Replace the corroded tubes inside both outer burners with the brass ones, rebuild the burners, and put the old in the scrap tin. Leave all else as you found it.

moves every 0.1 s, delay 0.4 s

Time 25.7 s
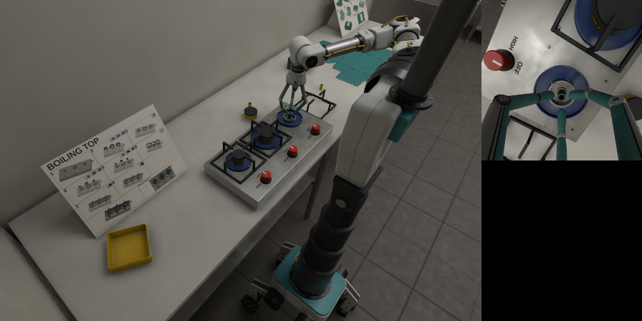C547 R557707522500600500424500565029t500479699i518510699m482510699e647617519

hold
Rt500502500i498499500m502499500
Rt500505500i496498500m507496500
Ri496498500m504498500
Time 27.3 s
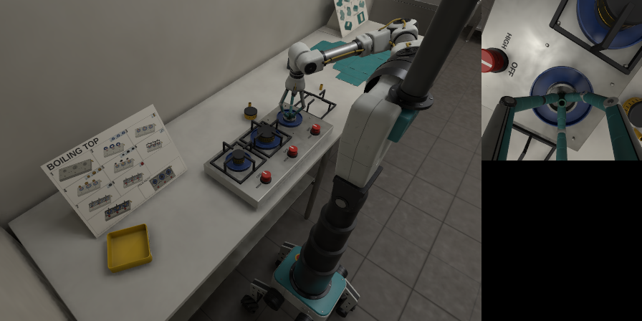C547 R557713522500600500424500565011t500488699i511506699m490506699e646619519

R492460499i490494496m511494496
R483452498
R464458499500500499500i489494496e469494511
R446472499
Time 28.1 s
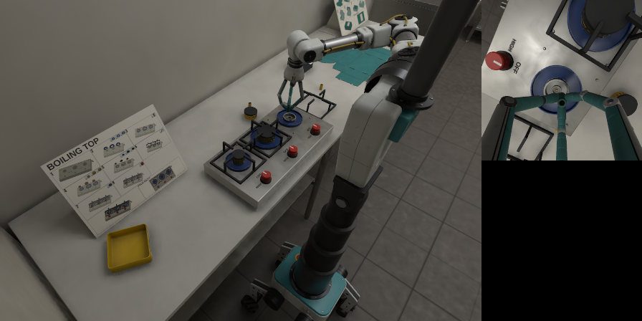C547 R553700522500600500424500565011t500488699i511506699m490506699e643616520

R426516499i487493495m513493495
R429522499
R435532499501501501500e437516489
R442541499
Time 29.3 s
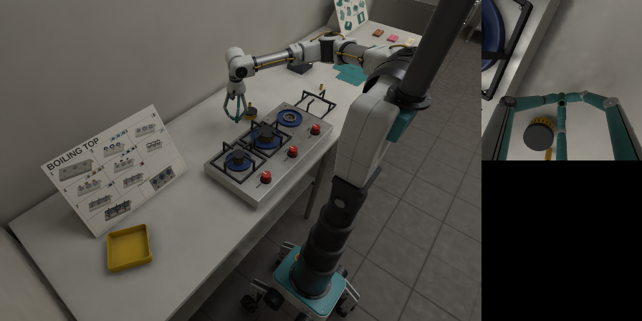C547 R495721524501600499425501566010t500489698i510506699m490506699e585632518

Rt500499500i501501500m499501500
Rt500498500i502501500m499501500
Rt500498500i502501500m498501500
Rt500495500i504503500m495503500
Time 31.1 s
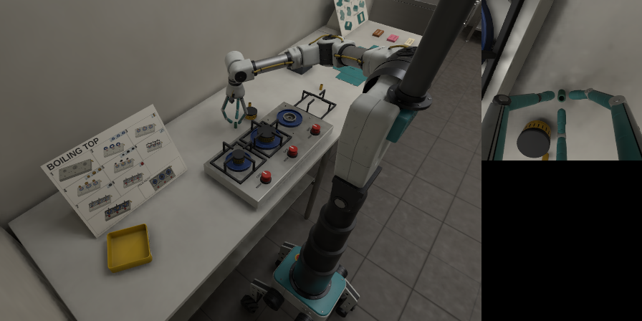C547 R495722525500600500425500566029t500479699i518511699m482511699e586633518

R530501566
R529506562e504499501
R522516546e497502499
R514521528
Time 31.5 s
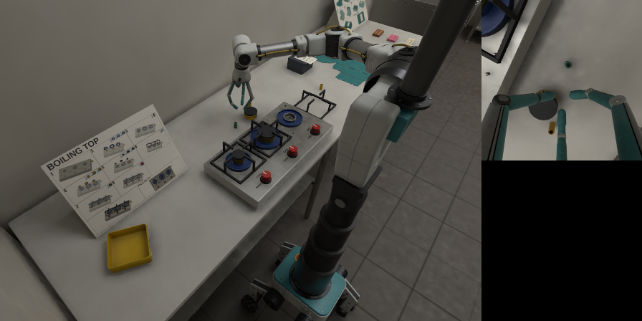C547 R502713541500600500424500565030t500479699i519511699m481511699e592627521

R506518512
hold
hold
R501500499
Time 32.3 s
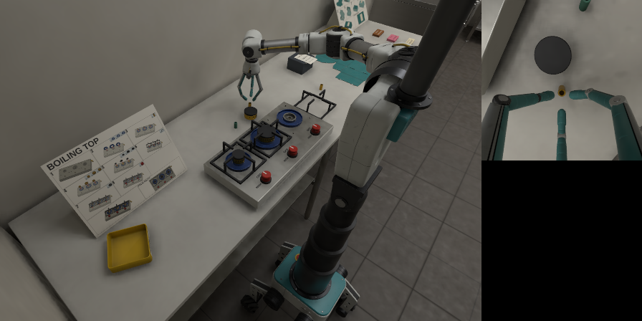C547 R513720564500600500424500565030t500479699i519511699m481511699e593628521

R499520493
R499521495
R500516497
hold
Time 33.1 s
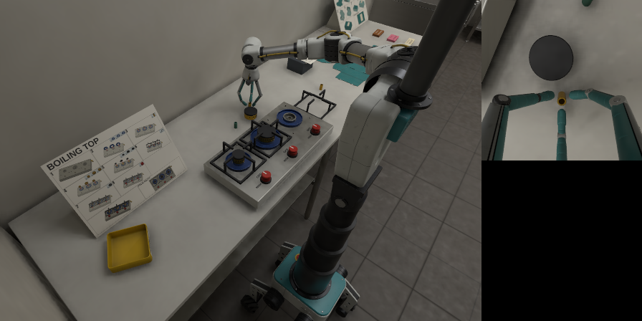C547 R512727563500600500424500565030t500479699i519511699m481511699e591631520

Rt500505499i493496498m507496498
Rt500502500i498499500m502499500
Rt500503501i497498501m503498501
Rt500502501i498499501m501499501
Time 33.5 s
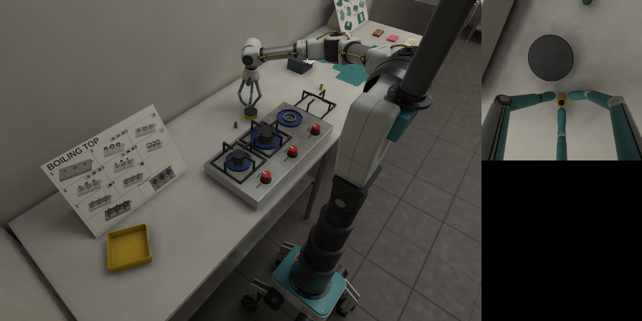C547 R512728563500600500424500565025t500481699i516510699m484509699e591632520

Rt500501500i499499500
Rt500506498i493496497m507496497
Rt500508497i490494496m510494496
Rt500506498i492496497m508496497
Rt500506498i491495497m509495497
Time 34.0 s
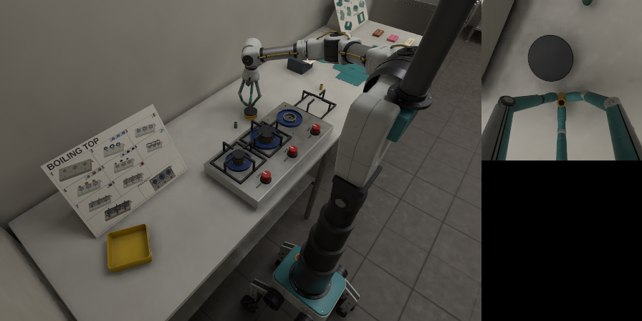C547 R512728563500600500424500565015t500486700i512507700m488507700e591632520

hold
Rm510495497
hold
Rt500507498m510494496
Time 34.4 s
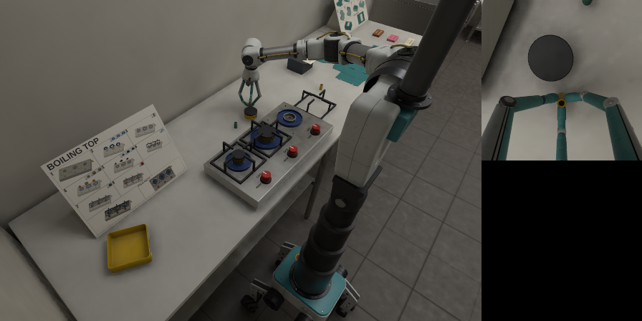C547 R512728563500600500424500565011t500488699i510506699m490506699e591632520

Ri490495496
R501496498m511494496
R503486496i489495496
R507474492
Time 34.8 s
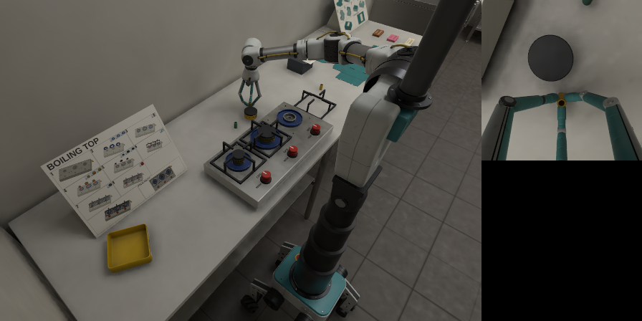C547 R512728563500600500424500565011t500488699i510506699m490506699e591632520

R518464483t500508498i489494496
R530459472m512493495e548481512
R540460463i488494496e559480511
R547463456t500509497i487493495m513492494e562481508
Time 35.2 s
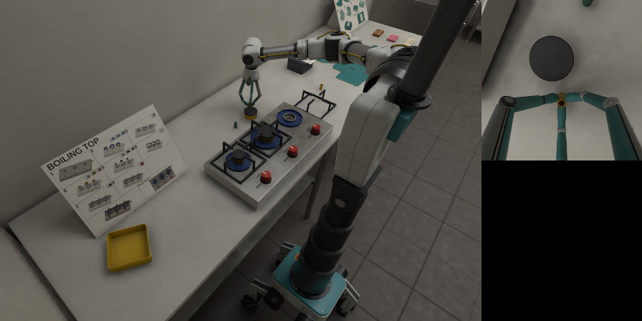C547 R513726562500600500424500565011t500488699i510506699m490506699e592631520

R550467453e562482504
R552470451i488494495
R552471451i487494495
R553472450
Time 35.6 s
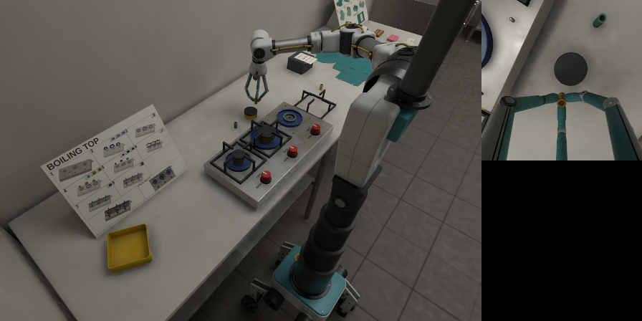C547 R522715555500600501424499565011t500488699i510506699m490506699e605626523

R553473450
R552478451
R545495458
R534512468
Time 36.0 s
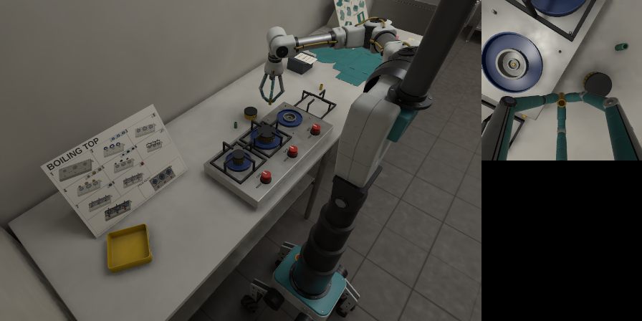C547 R538705540500600501424499565010t500488699i510506699m490505699e626620524

R521524480
R510527490
R504520495
R501511497
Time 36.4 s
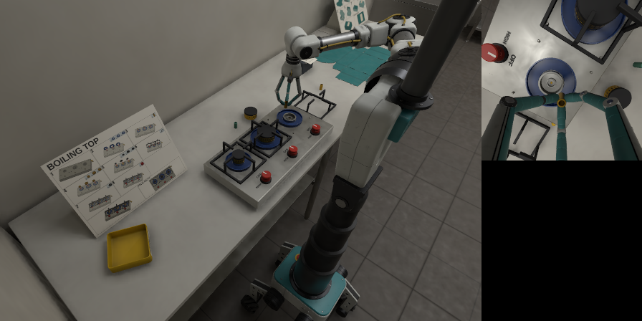C547 R552700527499600501424499565010t500488699i510506699m490505699e643616521

hold
hold
hold
hold
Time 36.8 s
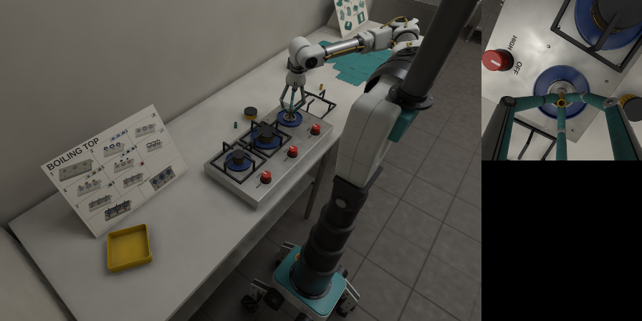C547 R557708522500600500424500565010t500488699i510506699m490505699e647617519

R500500499
hold
R500502499
R500503499
R500505499m514493495
R500505498
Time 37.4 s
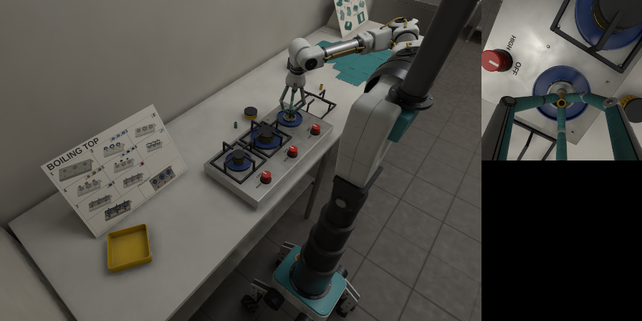C547 R557709522500600500424500565010t500488699i510506699m490505699e647618519

R500505498
R500505498
R501505499
R501505499
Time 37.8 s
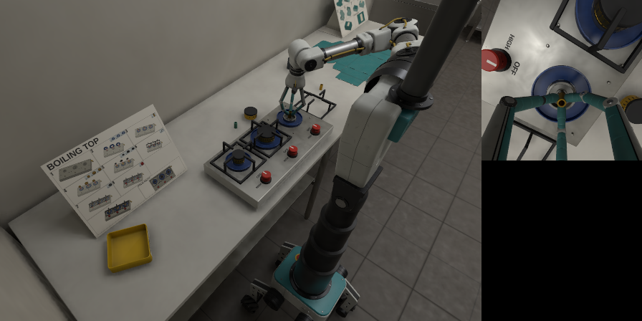C547 R557710522500600500424500565010t500488699i510506699m490506699e646618519

hold
R500502498t500506498i490495497m510494496
R500500498t500502499i497498499m504498499
Rt500499500i501500500m499500500
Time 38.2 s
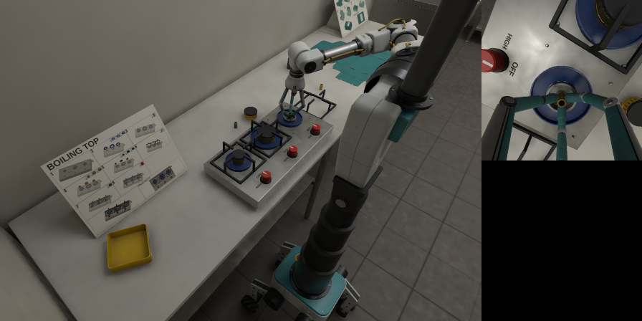C547 R557712522500600500424500565010t500488699i510506699m490506699e646619519

Rt500499500i501501500m499501500
Rt500498500i501501500m498501500
Rt500498500i502501500m498501500
Rt500495500i505503500m495503500
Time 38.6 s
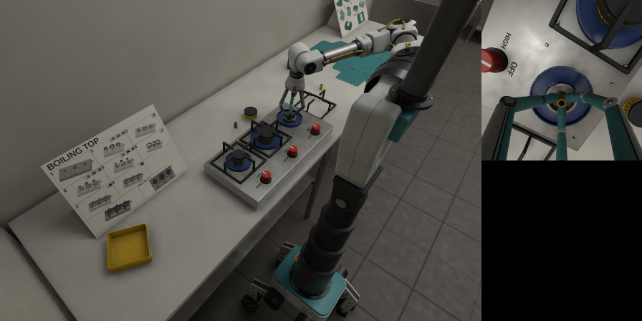C547 R557713522500600500424500565012t500487699i511506699m489506699e646619519

Rt500495500i505503500
Rm496502500
Ri502501500
hold
Rt500499501
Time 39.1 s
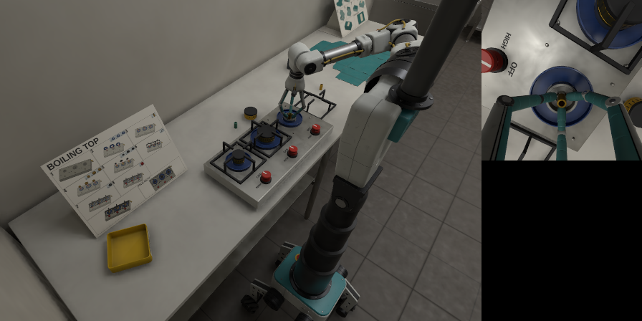C547 R557713522500600500424500565022t500483699i515508699m485509699e646619519

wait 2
R500485498
R499471497t500498500i503501500m498502500e504489500
R494454491t500492500i507504500m493504500e501483502
R487446481t500487500i512507500m488507500e495485504
R475454466t500484500i514509500m486508500
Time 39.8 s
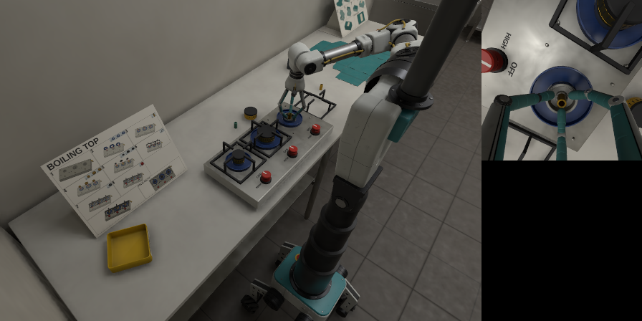C547 R557713522500600500424500565028t500479700i517510699m482510699e646619519

R465468453t500483500i515509500m485509500
R458481444t500483500i515509500m485509500
R455488439500501500500t500483500i515509500m485509500
R454490437t500483500i515509500m485509500e441511509
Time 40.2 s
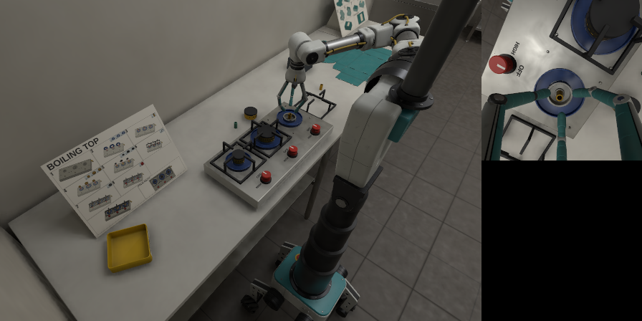C547 R555700519500600500424499565049t500469700i527515699m473515700e646616519

R454491437t500483500i515509500m485509500
R454492437t500483500i516509500m484509500
R454492437t500483500i516509500m484509500
R454492436t500484500i515508500m485508500
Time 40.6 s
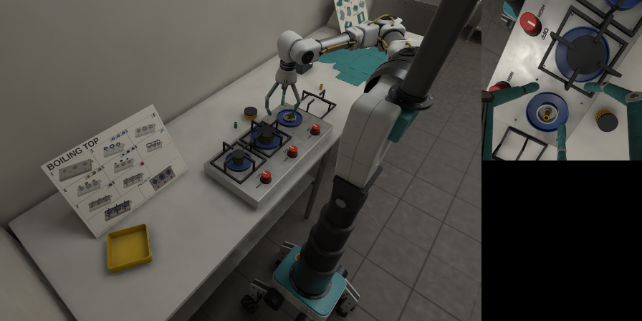C547 R544694505500600500424500565088t500449700i543525700m457525700e633618523

R454492436t500488500i511506500m489506500
R454493436t500494499e426506484
R454495437
R455502439
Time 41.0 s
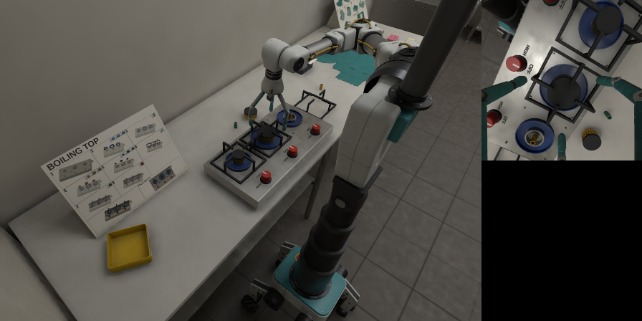C547 R529692486500600501425500566134t500426700i563537700m437537700e611622525

R459509444
R470519458
R482524473
R492520486
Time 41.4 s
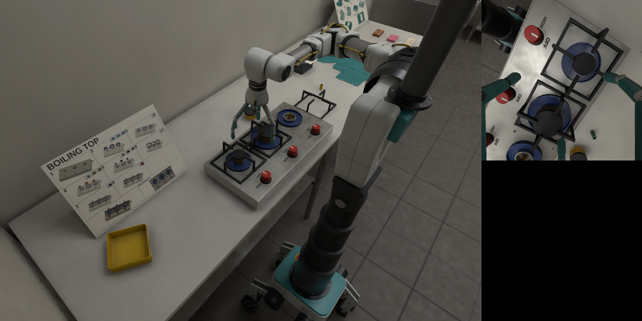C547 R512690464500600501425500566159t500415699i574543700m426543700e586624520

R498512494
hold
hold
R500500498500501500500
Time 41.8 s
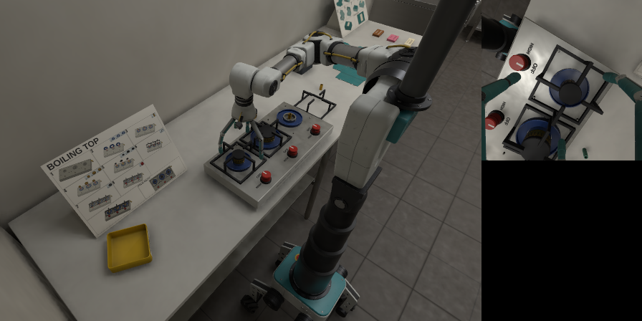C547 R503695452501600501425500566159t500415699i574543700m426543700e570629513

hold
hold
hold
R502507497500499500500
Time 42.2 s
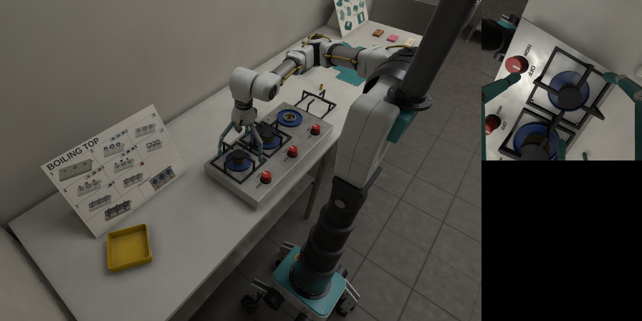C547 R502698451500600500425500566159t500415699i574543700m426543700e570631512

R505515495
R507521494
R508521493500499500500
R506515494
hold
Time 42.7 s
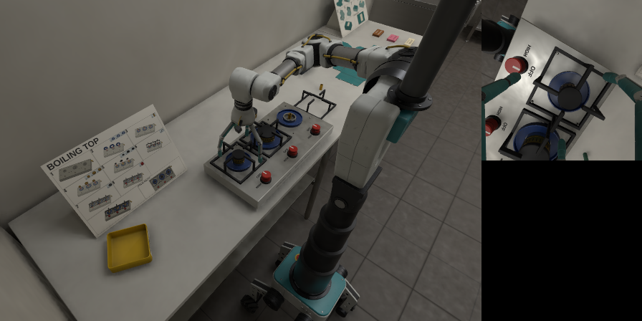C547 R502698451500600500425500566159t500415699i574543700m426543700e570631512

hold
Rt500504501i498499500m501499500
Rt500506501i496498500m503498500
Rt500505500
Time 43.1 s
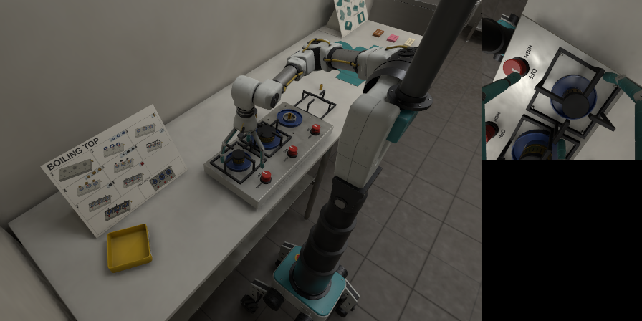C547 R504705449500600500424500565159t500415699i574543700m426543700e571635511

Rt500503500i501500500m504498500
Rt500503500m504498500
Rt500504500m504497500
Rm504497500
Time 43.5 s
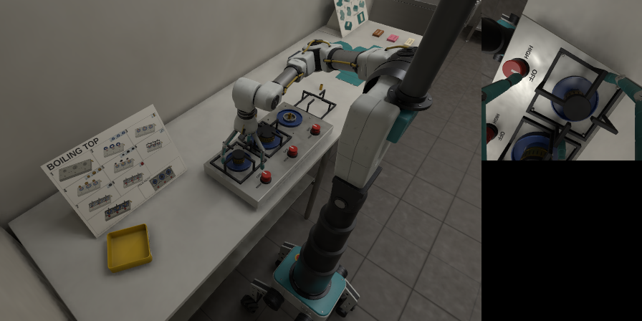C547 R505706449500600500424500565156t500417700i573543700m426543700e571635511

Rt500504500m504496500
Rt500504500m499499500
Rt500504500
Rt500504500
Rt500504500
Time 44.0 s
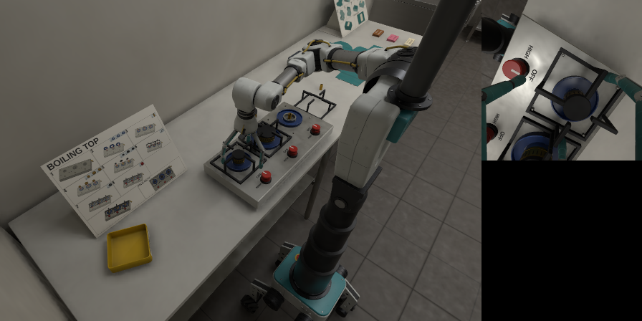C547 R505706449500600500424500565148t500425700i574543700m431541699e571635511

Rt500504500
Rt500504500
Rt500504500
Rt500504500
Rt500504500
